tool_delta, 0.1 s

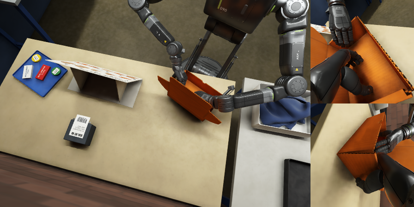R 99 993 440, -38 81 -45, 77 1 -64, 13, tips 18 32 122, 21 58 123, 4 62 123, -12 65 122, -27 66 109. L 235 1002 348, -1 100 0, 77 1 -64, 75, tips 16 -1 124, 21 -92 126, 5 -90 125, -12 -91 121, -27 -93 108. Base. Camera 1818, -2 95 32, 100 2 0

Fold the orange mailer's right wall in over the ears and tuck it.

R481499475498510500513t498492501i500510502m500507502r500506500l500506500 L503503515499501500496t499496501i500502500m500499501r500500500l500501500 B500500500
